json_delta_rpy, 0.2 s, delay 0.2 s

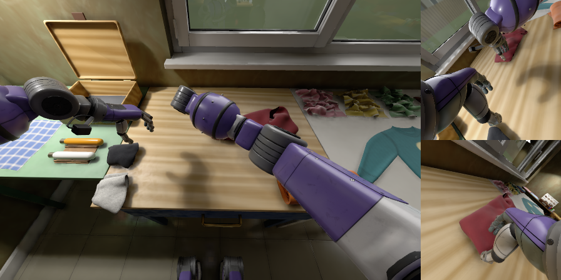R 581 -24 836, 2 -6 -100, 38 -92 6, 51, tips 15 14 124, 21 80 125, 4 80 125, -12 80 122. L 473 240 922, 0 0 -100, -74 67 0, 60, tips 15 -9 124, 21 -85 126, 4 -84 126, -13 -85 122. Base. Head 0 53. Camera 165 0 1293, 61 0 -79, 0 -100 0

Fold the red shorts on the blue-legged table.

{"right": {"position": {"x": 2.3, "y": -0.2, "z": -12.7}, "rotation": {"roll": -0.3, "pitch": -0.2, "yaw": -0.1}}}
